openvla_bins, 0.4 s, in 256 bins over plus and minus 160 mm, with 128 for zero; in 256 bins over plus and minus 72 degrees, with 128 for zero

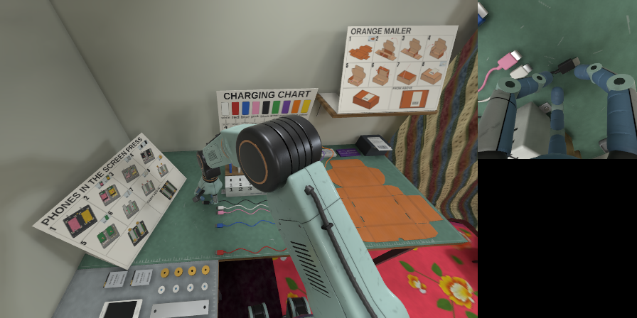R -126 175 755, -11 70 70, -53 -64 55, 27, tips 0 -16 146, 29 17 147, -13 8 146. Base. Camera 695, 0 -71 -71

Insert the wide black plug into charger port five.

129 139 137 128 128 128 49 128 128 128 128 128 128 128 128 128 128 128 128
